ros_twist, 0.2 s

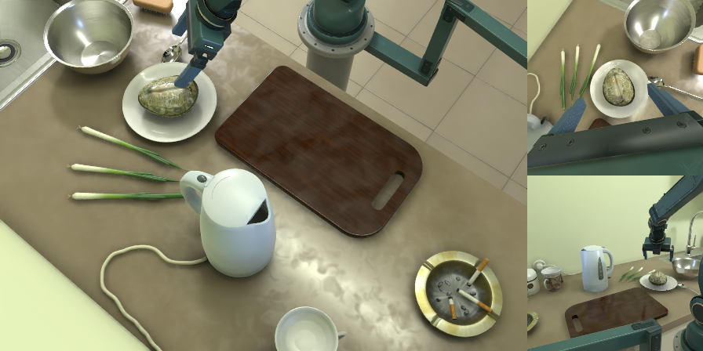R 371 -118 171, 38 -39 -84, -72 -69 0, 110. Camera 793 410 1030, -34 -27 -90, -62 79 0

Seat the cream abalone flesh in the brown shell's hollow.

finished: true
